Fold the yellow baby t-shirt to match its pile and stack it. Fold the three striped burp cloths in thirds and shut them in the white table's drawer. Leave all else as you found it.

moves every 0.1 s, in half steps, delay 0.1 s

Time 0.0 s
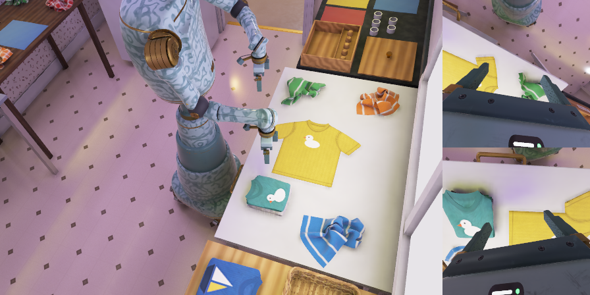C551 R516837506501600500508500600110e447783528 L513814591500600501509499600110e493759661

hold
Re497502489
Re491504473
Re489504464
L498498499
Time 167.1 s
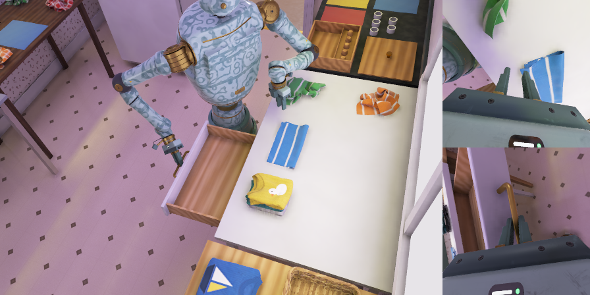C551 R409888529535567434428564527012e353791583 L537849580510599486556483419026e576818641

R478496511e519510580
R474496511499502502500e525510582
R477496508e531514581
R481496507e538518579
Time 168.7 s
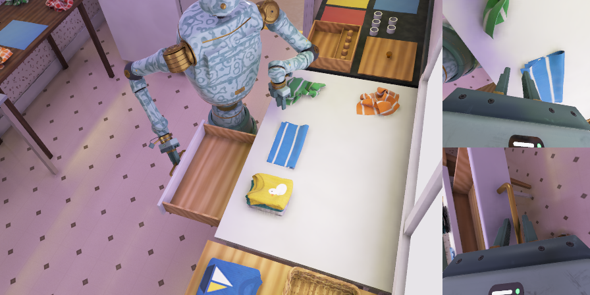C551 R404887531534567434428564527027e361796607 L537849580510599486556483419026e576818640

hold
hold
hold
R496492507e505496518
R491484516e519494545
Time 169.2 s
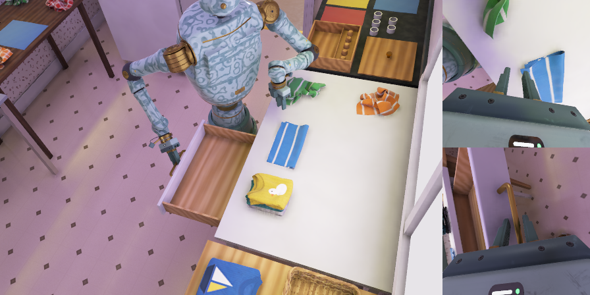C551 R404887531534567434428564527027e361795607 L537849580510599486556483419026e576818640

R487476525e541498578
R486472529499498502500e554502588
R487474525
R491480516
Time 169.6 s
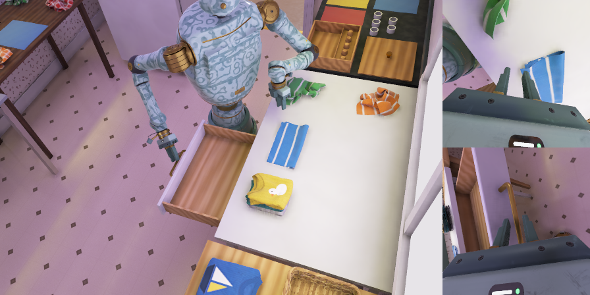C551 R402883535534567434428563527027e367795620 L537849580510599486556483419026e576818640

R496490507
hold
hold
hold
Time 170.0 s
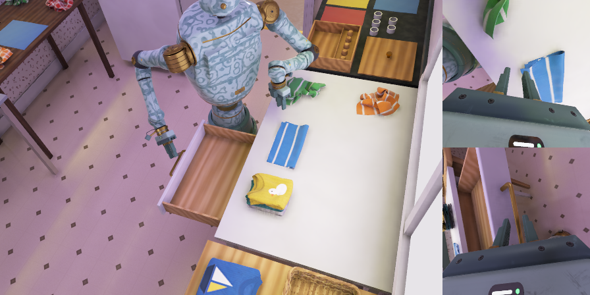C551 R401880537534567434427563527027e370793625 L537849580510599486556483419026e577818640

hold
R500502500
hold
hold
R500500500
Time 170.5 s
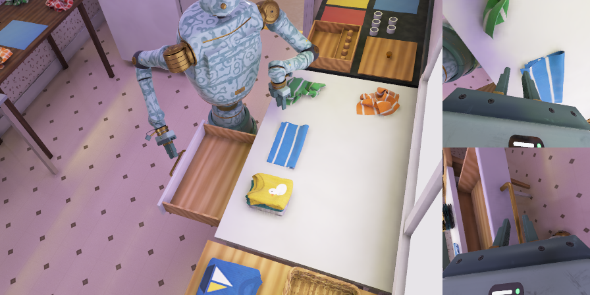C551 R401881537534567434427563527027e370794625 L537849580510599486556483419026e577818640

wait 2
R500496500 L500494500e512482495
R500484500e481476486 L500482500e533446486
R500466500e467456478 L500466500e541412480
R500452500e461442475 L498452499e539398480
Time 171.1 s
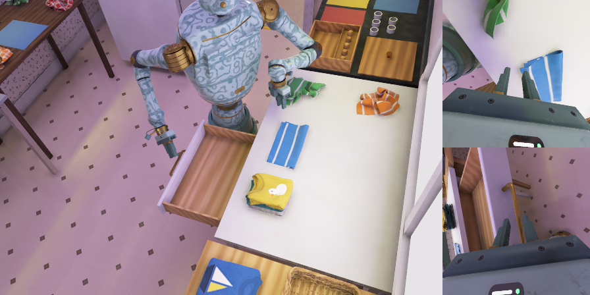C551 R401878537534567434427563527027e369792624 L537846580510598486556482419026e580813639

R501444498499500498500e461436475 L498442499e530398481
R500448500e469442479 L499448502e520410489
R502452501500500500500e474446480 L499452502e514420494
R500456500e484454489 L500456500e510426494
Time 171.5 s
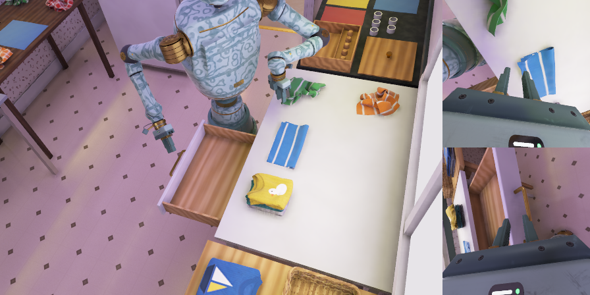C551 R401867537534566433428564526027e361779619 L537835580510598486556482419026e586792635

R500458500e489458495 L500456500e510426494
R500462500e494464498 L500462500e507430496
R499474502e500474500 L500474500e505440497
Re502490501 Le505462497
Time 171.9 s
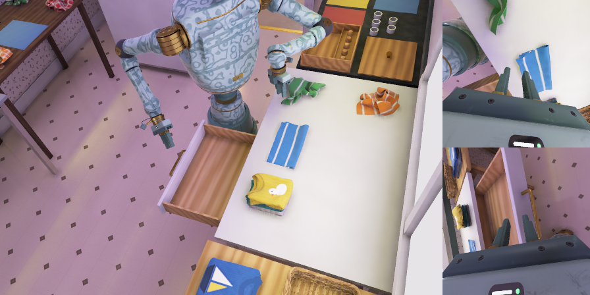C551 R401859537534566434428564527027e358770617 L537827580510598486556482419026e588776634

Re500498500 L500500500
Re498500499
Re498498499
Re499498498
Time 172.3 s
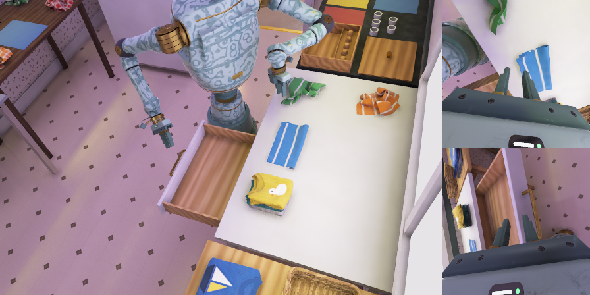C551 R401858537534566434428564527027e358769617 L537827580510598486556483419026e588772633

R500498500e499498498
Re500500500
R507500498500500500517 L500500500500500500518
R524500490 L500500500502498501500
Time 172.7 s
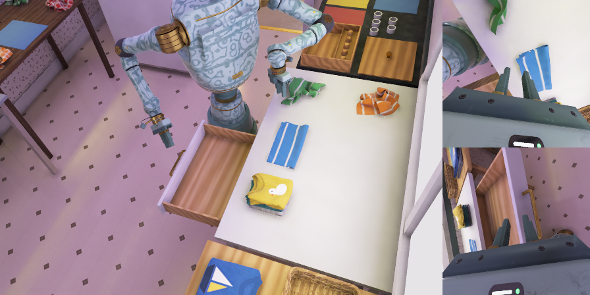C551 R401858537534566434428564527028e358768617 L537827580510598486556483419026e588772633

R545500481e475504439 L500500500502496501500
R566500473e479516426 L499502498504494499500
R579500468 L501506496504492499500
R584500467 L501508496504492499500
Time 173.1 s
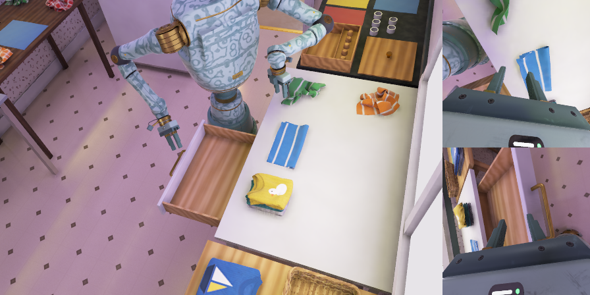C551 R414859532534566434428564527044e354772601 L537827579511599489560484421044e588772632

R584500467e507540417 L501508498504492499500
R583498469 L501508496504492499500
R583498469 L502508494504492499500
R583498469501500498500 L500510494504492499500
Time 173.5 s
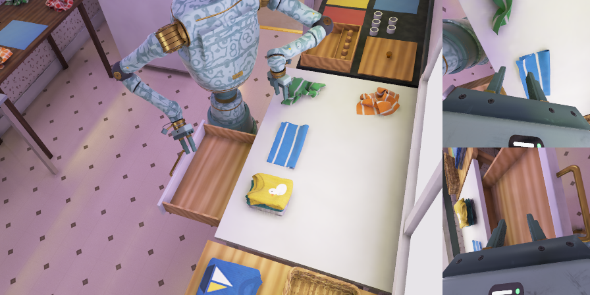C551 R429859527534567434428564527044e356779589 L537829579512599492564486424044e587772630

R583498469502498499500 L499510496504490499500
R585496470507496504500 L500510494502488501500
R585490472512494508500 L500512492499488502500
R584482474514494508500 L501516490499488502500
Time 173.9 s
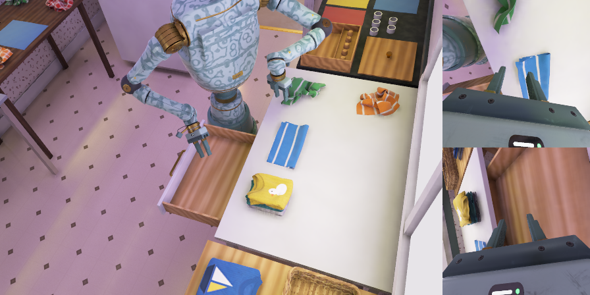C551 R448858520534569436426561528044e365790579 L537831577513599495569488429044e586773627

R584476476516494511500 L501516490499486502500
R583472478516494511500 L499516487498486501500
R583470478516494509500 L502518486498486501500
R583472479516494509500 L501522488498488501500
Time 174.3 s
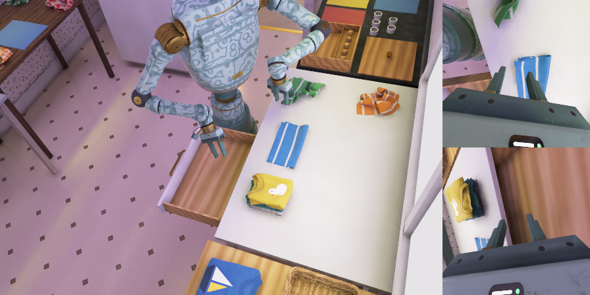C551 R467853515530579447420551531044e381800561 L537836574512599496577488437044e584775627

R582476481516492511500 L499522487498488501500
R580484483516492511500 L500522485498486501500
R578492487518494511500 L500522485499486502500
R580500497524494511500e605522475 L502524486499486502500
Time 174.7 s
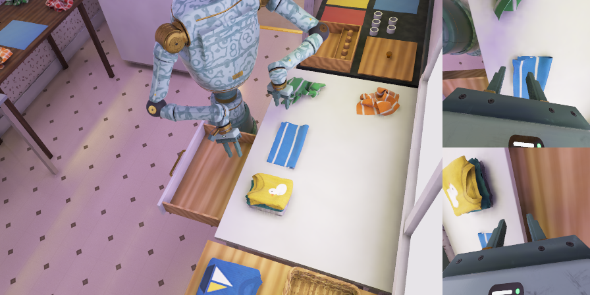C551 R483850511527586457415542531044e395803553 L538840572511599496582488444044e582777626

R583504509528494512500e614524494 L502526486499486504500
R584506519530494512500e621520505 L502528486499486504500
R584508526529494514500e626510510 L500530484499486504500
R582514527531494515500e623498512 L500532484499486504500
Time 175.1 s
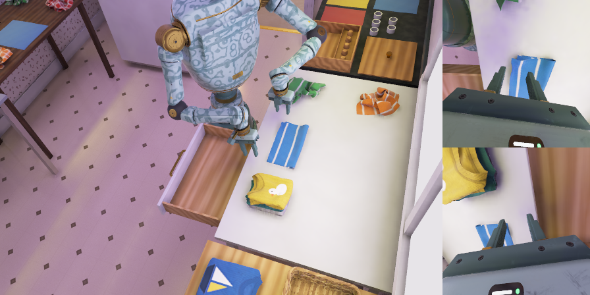C551 R503851514518596479410525535044e425808551 L538847568509600497589491454044e579781625

R579516522529494514500e619488512 L503536482499486502500
R571524514522496512500e612482517 L502546484499486502500
R562534509516498511500e600478522 L502550486499488504500
R545536504508498508500e579478522 L501544490
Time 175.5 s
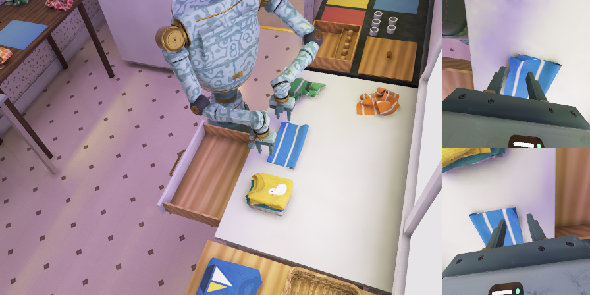C551 R518856517509600497407510535044e449804554 L538856565507600498593493464044e575786625

R527532501502500507500e553484519 L502532492499496502500
R509518498e526492511 L499516498
R501506498
L500498500
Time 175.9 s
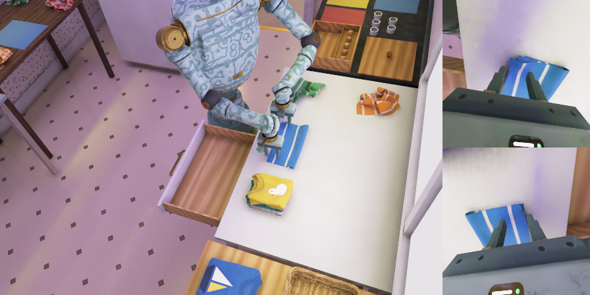C551 R522860518506600498406506535044e457802556 L539861564506600498594494465044e574788624

hold
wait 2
R498498499
hold
hold
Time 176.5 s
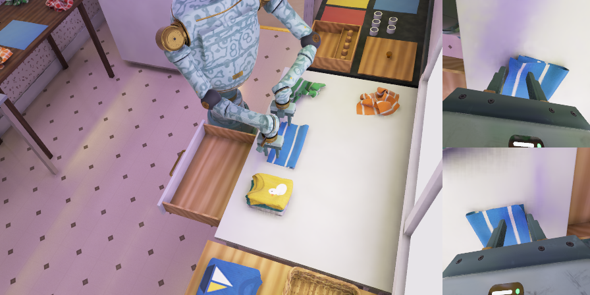C551 R522860517506600498406507535044e456802556 L539861564506600498594493465044e574787624

R498508499 L502508501
R498516499e507502510 L504518499
R500520500e510500515 L504522499498500499500
R500518500501498498500e511500513 L504520501
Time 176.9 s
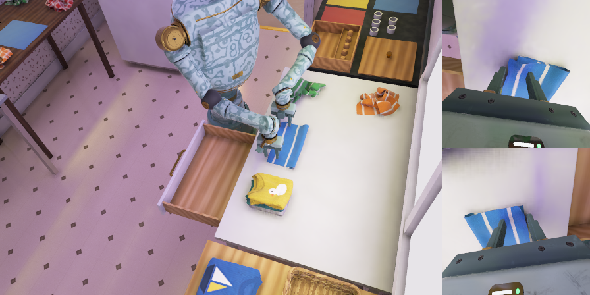C551 R522863517506600498406507535044e458802558 L539863563506600498594493465044e573789625

R500512500 L501512502
R499504502500500500500 L499504502
L500500500
hold
